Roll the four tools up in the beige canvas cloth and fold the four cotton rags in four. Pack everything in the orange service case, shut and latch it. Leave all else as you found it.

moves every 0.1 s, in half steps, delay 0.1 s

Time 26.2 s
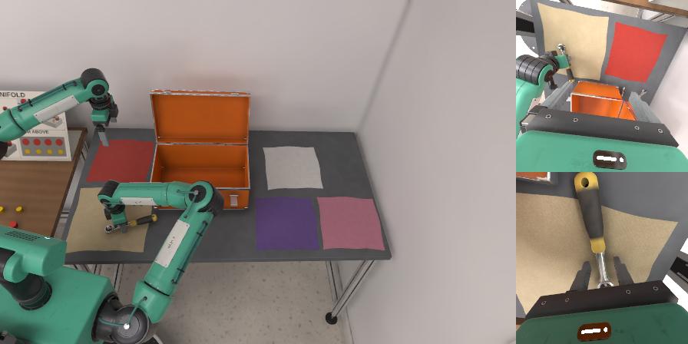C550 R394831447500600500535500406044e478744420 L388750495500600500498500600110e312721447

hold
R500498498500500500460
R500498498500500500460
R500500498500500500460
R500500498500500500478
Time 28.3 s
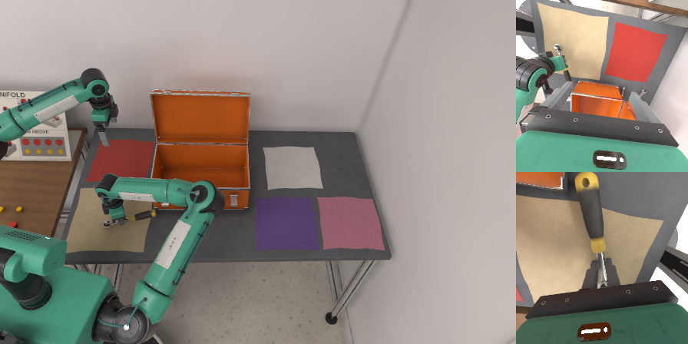C550 R395822447500600500535500406015e478740418 L388750495500600500498500600110e312721447

R482498500500508500500
R468500499500514500500
R454502499502520500500e458492517
R446502499502524500500e448490519
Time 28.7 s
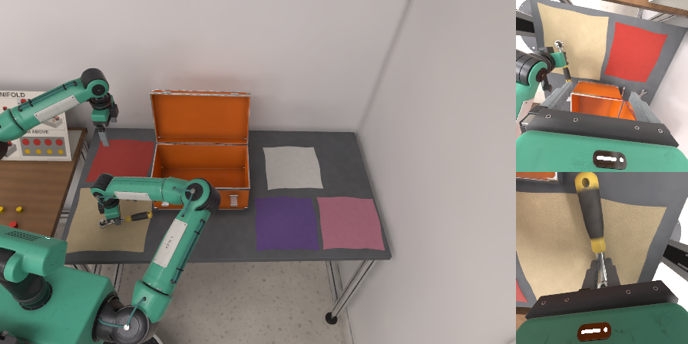C550 R389823448500600500527500404015e475740420 L388750495500600500498500600110e312721447

R446502499500526500500e448494519
R450504499500524502500
R454506499500522502500
R464510497500516500500
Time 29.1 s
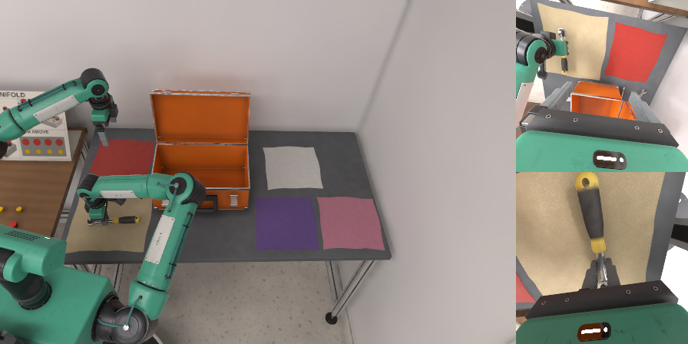C550 R378824448500600500509500400015e463738424 L388750495500600500498500600110e312721447

R478516497500508500500
R488520498
R496522498
R500516498
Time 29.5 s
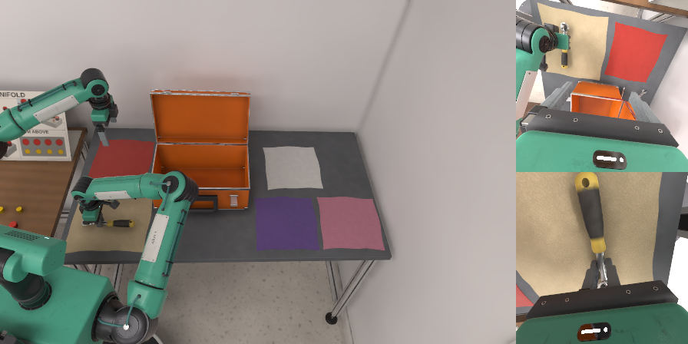C550 R373828448500600500503500400015e457740426 L388750495500600500498500600110e312721447

R500508498
R500502498500502500500
hold
hold
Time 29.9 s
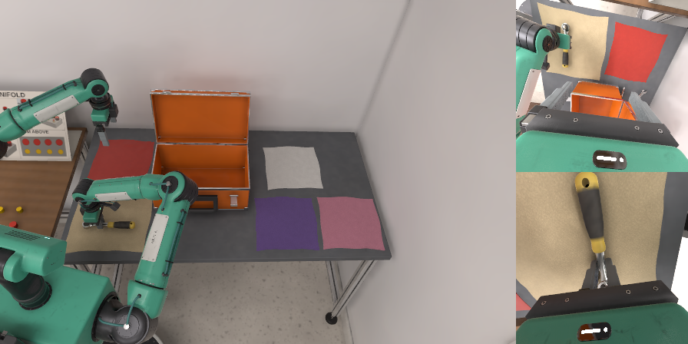C550 R373831448500600500502500400015e457741427 L388750495500600500498500600110e312721447

R500498498502500500535
hold
hold
hold
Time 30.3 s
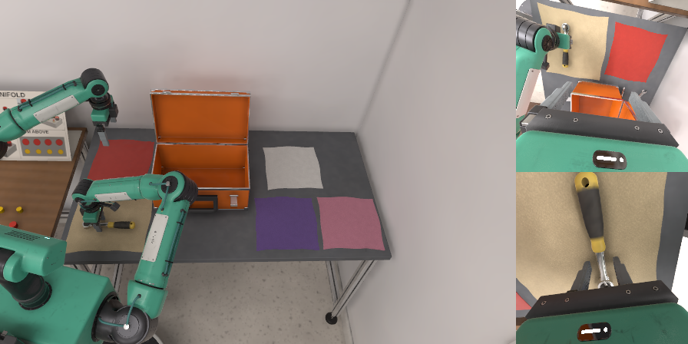C550 R373831448500600500502500400050e457741427 L388750495500600500498500600110e312721447

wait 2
R500492496
R500484496
R502470498
R504458498
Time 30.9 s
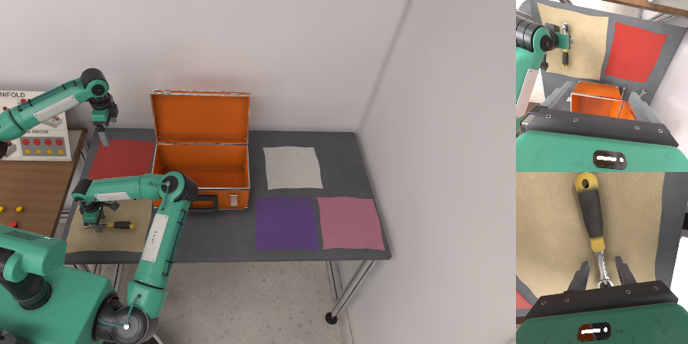C550 R373829448500600501502501400050e457740427 L388750495500600500498500600110e312721448

R510448494
R520440490e523472479
R536436485e539468471
R548438479e553472467
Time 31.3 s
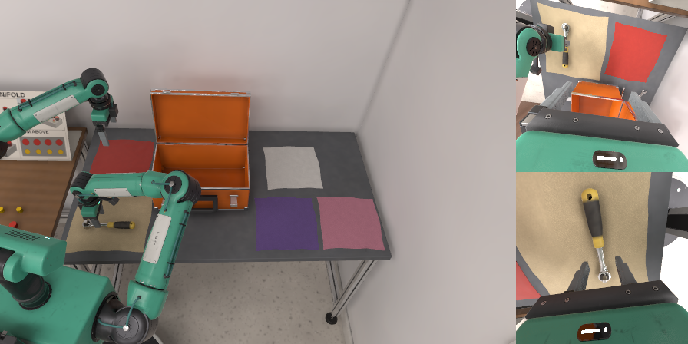C550 R375818447500600501502501400050e461735423 L388750495500600500498500600110e312721447

R561440473e563476461
R569442472e569478454
R573442470e571482450
R573442470e571486448
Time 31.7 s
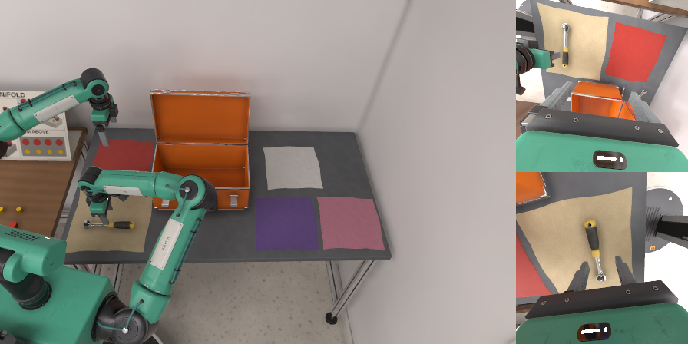C550 R388805442500600501502501400050e474728414 L388750495500600500498500600110e312721448

R577446470e571490444
R579456472e569498444
R583466474e569506444
R587474476e569514442
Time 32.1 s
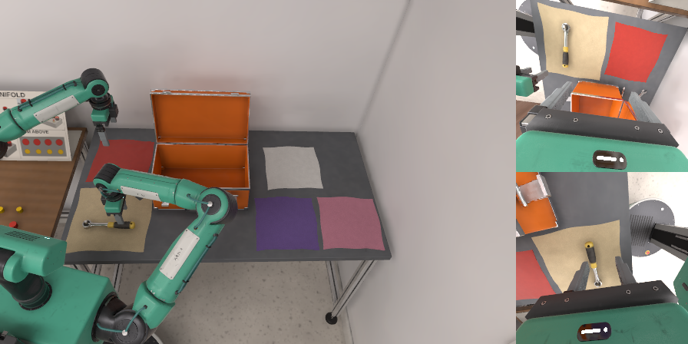C550 R405794436500600501502501400050e490726401 L388750495500600500498500600110e312721448

R591480478e569522438
R595486478e570528436
R593488478e566530433
R593488478e560532431
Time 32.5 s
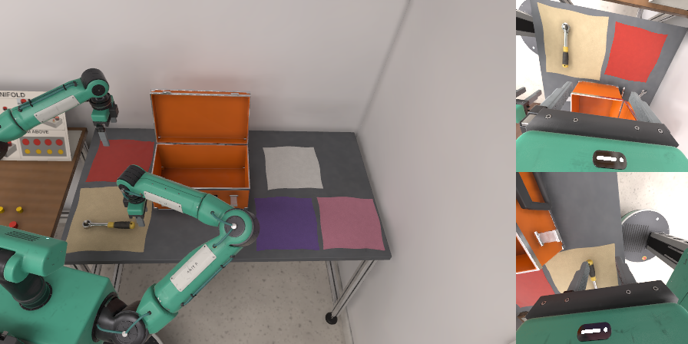C550 R425790431499600501502501400050e507730386 L388750495500600500498500600110e312721448

R593488478e554534431
R593486478e550538431
R591486478e544540433
R588488480e538538435
